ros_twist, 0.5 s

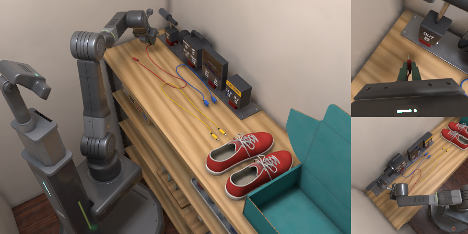R 623 154 64, 49 13 -87, 26 -97 0, 10. Camera -485 -848 1110, 54 42 -73, 59 -81 -3

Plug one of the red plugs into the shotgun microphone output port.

twist: {linear: {x: 0.041, y: -0.015, z: 0.011}, angular: {x: -0.01, y: 0.00, z: -0.71}}
gripper: {position: 0.000}
